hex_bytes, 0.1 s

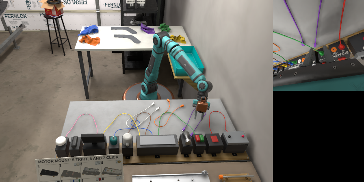R 446 1117 1034, -15 82 -56, 96 -1 -28, 32. Camera 1209, 1 65 76, 100 -1 0

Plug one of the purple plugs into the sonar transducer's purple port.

7C774282F8868058B3B53
